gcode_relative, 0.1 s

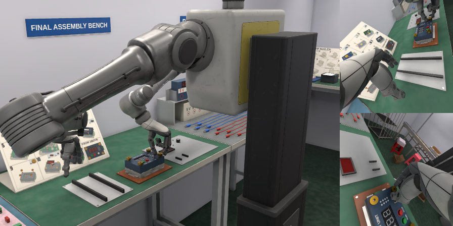R 387 -40 875, 0 1 -100, -80 -59 0, 11, tips 15 31 134, 17 69 135, 7 47 74, -11 43 65. L 461 314 914, 0 0 -100, -64 77 0, 84, tips 11 -1 133, 26 -101 135, 7 -101 135, -11 -43 71. Base. Camera -498 898 1418, 64 -72 -28, -75 -66 0

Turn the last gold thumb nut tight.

T1 G91 G1 X0.9 Y0.6 Z-0.3 A0.2 B-0.1 C6.6 S5.1
T1 M100 (thumb) 1.0 2.0 0.0
T1 M100 (index) 1.0 -2.8 0.0
T2 G91 G1 X0.0 Y0.0 Z0.0 A0.0 B0.0 C0.0 S84.0
